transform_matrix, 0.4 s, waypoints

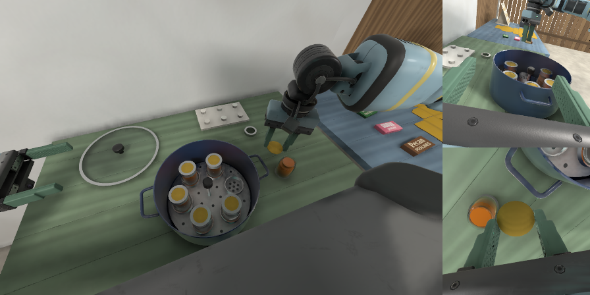R 403 -273 155, -1 10 -100, 55 83 7, 44. L 464 231 223, 1 -100 0, -100 -1 -1, 95. Base. Camera 185 -26 504, 58 -21 -78, -34 -94 0
right matrix: -0.835 0.550 -0.013 0.403 0.546 0.832 0.096 -0.273 0.064 0.073 -0.995 0.155; gripper: 0.044
left matrix: -0.008 -1.000 0.013 0.464 -0.003 -0.013 -1.000 0.231 1.000 -0.008 -0.003 0.223; gripper: 0.095
base: 0.000 0.000 0.000

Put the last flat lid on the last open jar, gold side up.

right matrix: -0.559 0.827 -0.067 0.395 0.820 0.562 0.104 -0.357 0.123 0.003 -0.992 0.130; gripper: 0.040
left matrix: -0.009 -1.000 0.012 0.464 -0.003 -0.012 -1.000 0.231 1.000 -0.009 -0.003 0.223
